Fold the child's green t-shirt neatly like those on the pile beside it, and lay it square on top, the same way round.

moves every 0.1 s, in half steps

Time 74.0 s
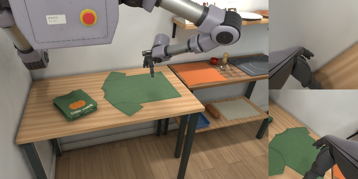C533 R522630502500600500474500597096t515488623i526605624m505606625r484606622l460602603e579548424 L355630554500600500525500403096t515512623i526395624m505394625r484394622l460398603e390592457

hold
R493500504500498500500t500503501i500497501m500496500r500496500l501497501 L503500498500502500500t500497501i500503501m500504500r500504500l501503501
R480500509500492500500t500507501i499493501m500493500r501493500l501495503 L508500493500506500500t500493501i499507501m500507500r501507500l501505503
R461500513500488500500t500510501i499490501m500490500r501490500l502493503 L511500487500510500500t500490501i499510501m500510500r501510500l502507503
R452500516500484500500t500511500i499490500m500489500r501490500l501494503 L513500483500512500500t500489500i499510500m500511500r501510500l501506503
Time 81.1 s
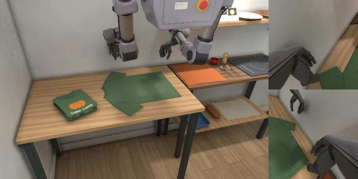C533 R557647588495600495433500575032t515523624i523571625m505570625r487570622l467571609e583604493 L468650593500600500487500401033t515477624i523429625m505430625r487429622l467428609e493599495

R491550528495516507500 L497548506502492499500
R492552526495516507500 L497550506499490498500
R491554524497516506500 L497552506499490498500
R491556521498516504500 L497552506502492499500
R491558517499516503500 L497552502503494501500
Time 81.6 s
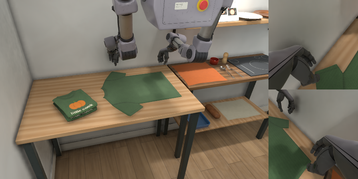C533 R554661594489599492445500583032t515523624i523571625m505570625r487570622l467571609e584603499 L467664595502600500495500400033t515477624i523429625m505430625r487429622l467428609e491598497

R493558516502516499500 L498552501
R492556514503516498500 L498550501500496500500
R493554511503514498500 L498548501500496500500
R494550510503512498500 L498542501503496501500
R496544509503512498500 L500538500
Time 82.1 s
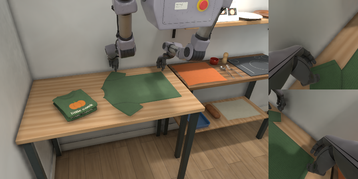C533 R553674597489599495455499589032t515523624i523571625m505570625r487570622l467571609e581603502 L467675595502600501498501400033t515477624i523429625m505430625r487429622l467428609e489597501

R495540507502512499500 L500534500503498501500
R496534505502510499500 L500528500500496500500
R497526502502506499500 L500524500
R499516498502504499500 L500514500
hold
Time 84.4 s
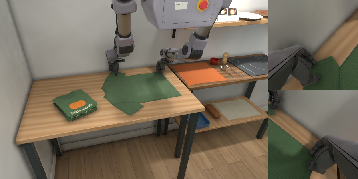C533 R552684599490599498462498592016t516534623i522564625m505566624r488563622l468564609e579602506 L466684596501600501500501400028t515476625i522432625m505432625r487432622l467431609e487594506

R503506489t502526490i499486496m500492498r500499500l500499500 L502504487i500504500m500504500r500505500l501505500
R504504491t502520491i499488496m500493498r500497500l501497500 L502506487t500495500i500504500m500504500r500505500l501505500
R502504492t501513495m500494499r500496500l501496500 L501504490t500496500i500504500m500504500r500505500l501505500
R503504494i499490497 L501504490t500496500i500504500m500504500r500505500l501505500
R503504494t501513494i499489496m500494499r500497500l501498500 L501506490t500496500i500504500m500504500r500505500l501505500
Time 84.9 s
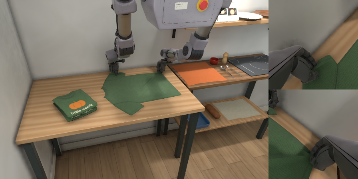C533 R552684598490599498462498592000t517546619i522560624m505561623r488559622l469560609e580602505 L466684594501600502500502400016t515469624i522438625m505438625r488440622l469439609e488595504

R502504492t502514494i499487496m500493499r500497500l501498500 L501506490t500496500i500504500m500504500r500505500l501505500
R502504492l501498500 L501504490t500496500i500505500m500504500r500505500l501505500
R502506492t502515493m500493498 L501506490t500495500i500505500m500504500r500506500l501505500
R502506492t502516492i499486495m500492497r500498500l500498500 Lt500495500i500505500m500504500r500506500l501505500
L500504493500500500500t500495500i500505500m500504500r501506500l501506500
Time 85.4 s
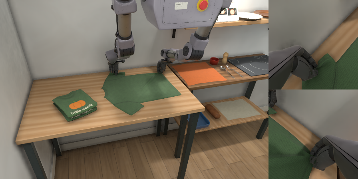C533 R552684597490599498462498592000t517546620i522560625m505560624r488556622l470558609e580602504 L466684593501600502500502400004t515463625i521444626m505444625r489448622l471446610e488596502

Rt502517492l500498500 Lt500495500i500505500m500504500r501506500l501506500
Ri499485495 Lt500494500i499506500m500504501
Rm500492498r500499500 L501506497t500493500i499507499m500505500
Rl500499500 Lt500494499i499507498m500506499
Rt502518491i499484494m500491497r500499500 Li500504499m500503499
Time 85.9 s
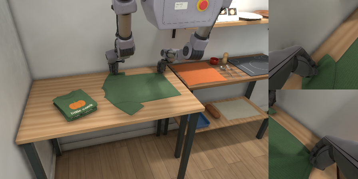C533 R552683597490599498462497592000t517545621i522559625m505559625r489555622l470556609e580602504 L466683593501600502500502400000t514462626i521449626m505448626r489453622l472452610e488596502

Rt502519491r500499500l500499500 Lt502480493i499511496m500506497
Lt504469487i499516493m500509495
Rr500499500l500499500 Lt505462482i498520491m500511495
Rm500491497
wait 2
R501502495i499483493r500499500 L500500493
R501498495498500501500t502520490 L500490493501500497500
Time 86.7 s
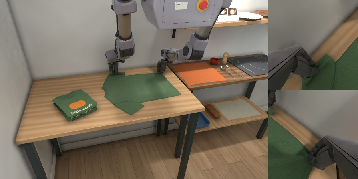C533 R552683597490599498462498592000t517545621i522559625m505559625r489553622l470555609e580602504 L466683593502600502500502400000t513460625i521448626m505449626r489453622l472452610e488596502

R502494496l500499500 L500482493501498497500
R503490498499502503500m500490496 L501476497502498496500
R502488499 L502470496501498495500
R502488496500502504500 L501470490501498495500
R501486495 L501468486501496495500
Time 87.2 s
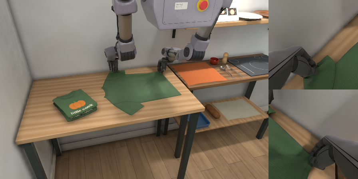C533 R553681596487599498463497593000t517545621i522559625m505558626r489553622l471554609e581603502 L467676591505600504502503400000t513459625i521448626m505449626r489453622l472452610e490599496

R503486494502500503500 L503466485501496495500
R502486492502500503500 L505464481503496494500
R504484491500502504500 L505464476503496494500
R506484490500502504500 L505468469503496494500
R505488488500502504500 L506468466501498495500
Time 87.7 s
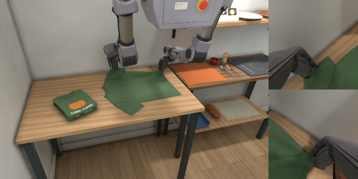C533 R554677594484599499464495593000t517545621i522559625m505558626r489553622l471554609e582603497 L468667585510599506506506400000t513459625i521448626m505449626r489453622l472452610e492602486

R505488488 L508472463501498495500
R505490485500502504500 L508474463503496494500
R504490484 L509478460503496494500
R506492483502502503500 L510480457503496494500
R505494485502500503500 L509484460501496495500
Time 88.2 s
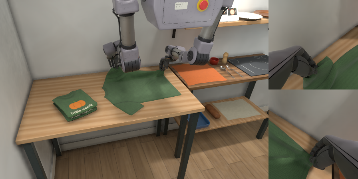C533 R555674590480598500466493594000t517545621i522559625m505558626r489553622l471554609e584604492 L471660574515598509509508401000t513459625i521448626m505449626r489453622l472452610e495604474

R505496485500500504500 L510490462501498495500
R505496488 L509492467501498495500
R503498489501502502500 L507494468501498495500
R504498491501502502500 L505496472
R504500491 L505498476501498497500
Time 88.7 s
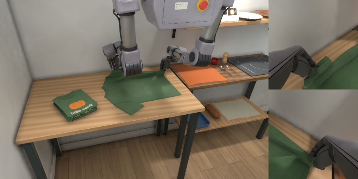C533 R556673587478598501466492594000t517545621i522559625m505558626r489553622l471554609e585604488 L473659566519598511511509401000t513459625i521448626m505449626r489453622l472452610e497604465

L504498486
hold
hold
hold
hold
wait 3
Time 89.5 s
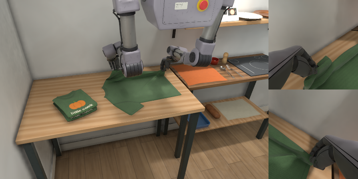C533 R556673587478598501466492594000t517545621i522559625m505558626r489553622l471554609e585604488 L473659565519598511512509401000t513459625i521448626m505449626r489453622l472452610e498604463

R501500497501500502500 L502500492502500499500
R502500492504500502500 L504500484504498500500
R504500486504502502500 L506500474504496500500
R505502485505502501500 L507502468504496500500
R504502486505502501500 L509502467505496501500
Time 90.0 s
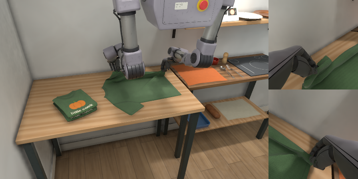C533 R557673584477597504467488594000t517545621i522559625m505558626r489553622l471554609e586604485 L474659560519597515514512402000t513459625i521448626m505449626r489453622l472452610e499604457

R504502486506502503500 L511506463505494501500
R506504483506502503500 L513508458507494500500
R508506482508502502500 L511512455507494500500
R505506481508502502500 L511514455510494501500
R505506481508502502500 L512518456510492501500
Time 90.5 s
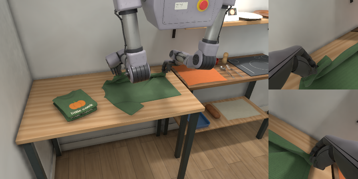C533 R558674580475596511469481593000t517545621i522559625m505558626r489553622l471554609e587603479 L477661549517596523520519404000t513459625i521448626m505449626r489453622l472452610e505601445

R504506484508502502500 L512522456509492499500
R506506483508504502500 L510524457507492500500
R504508484509504504500 L509528460508494502500
R506510483508504502500 L511530463508494502500
R505512485508502502500 L509532467509492499500
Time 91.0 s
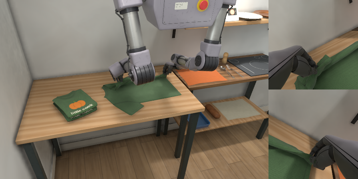C533 R559676576473594519473473593000t517545621i522559625m505558626r489553622l471554609e588602473 L480668539514594530525526407000t513459625i521448626m505449626r489453622l472452610e508598435

R504512486506502503500 L507532473509492499500
R504512486506502503500 L505532476507494500500
R505512488505504501500 L505530481505496501500
R504512491505504501500 L504526486505496501500
R502510492505502501500 L503524489505496501500
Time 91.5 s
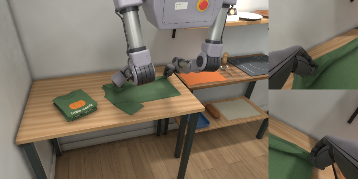C533 R560679574472593525476468592000t517545621i522559625m505558626r489553622l471554609e590602471 L481675534512592537530532410000t513459625i521448626m505449626r489453622l472452610e509596432

R502508492 L502520492504496500500
R501506495503502501500 L500518493504496500500
R501504497
L499504498
L500500500
R500500500
hold
Rt502519491 Lt506466483m500510494
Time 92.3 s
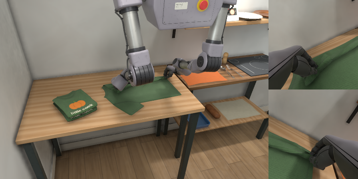C533 R560680573471592527477466591000t517545621i522559625m505558626r489553622l471554609e590602470 L481678533511591540532534412000t513459625i521448626m505449626r489453622l472452610e507597432

R500502500497498499500t501509496i499491496m500497497r500505500l499505501 L501502502496500500500t504479491i499508497m500502497r499493501l499493501
R499502503494498497500t499490502i500504499m500506499r499514500l498511501 L501506502492502498500t502503498i501493500m500491498r498483501l497484501
R499502503491498496500t498478503i501511500m500511499r498518501l497514500 L501508502488504495500t502519500i502484500m500485500r498480501l495476500
R498502501487498498500t498476503i501514501m500513500r499513500 L498508501488504495500t502522500i502481499m500482500r498480500l497484500
R499502498485498497500t499483502i501510501m500509501r499507500 L499506503485504495500t501518500r499491499l499494499
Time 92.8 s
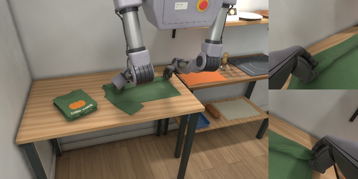C533 R560681572473594520475472593025t515528624i522568625m505568625r487569622l468567610e589602471 L481680533514593533531527409022t515472625i522435626m505434626r487433623l467430610e508597434

R501500502485498495500t500494500i500503500m500503500l499505500 L501506502483504494500t500506499i501493499m500494499r500495499l499497499
R498500501484496496500t500499500l499504500 L498504501481506495500i500499500m500499500r500499499
R500500500484496496500 L499502498484508496500t500499500
R501500497484496496500 L501500497484506496500
R501502495481496495500 L501500495484506496500
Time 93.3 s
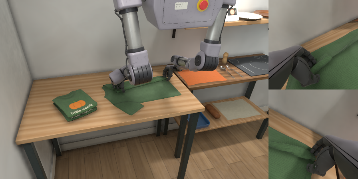C533 R560681572476597506471487595034t515522624i523571625m505571625r487571622l467572610e588602474 L481681533520596517527512404034t515478624i523428626m505429625r487428622l467427609e506599436

R501500495481496495500 L501500495484506496500
R502500496484496496500 L501500495485508497500
R503500494486496496500 L500500493486506496500
R503500494488496495500 L502500492489504497500
R501500495489496497500 L502500492489504497500
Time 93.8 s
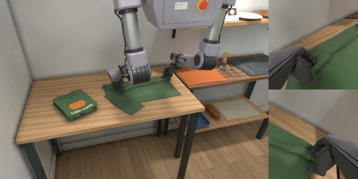C533 R561681570480598492468501595034t515522624i523571625m505571625r487571622l467572610e588603477 L482681530524597504522499402034t515478624i523429626m505429625r487428622l467427609e505599438

R500500496492498498500 L502500496492504498500
hold
hold
L501502497
hold
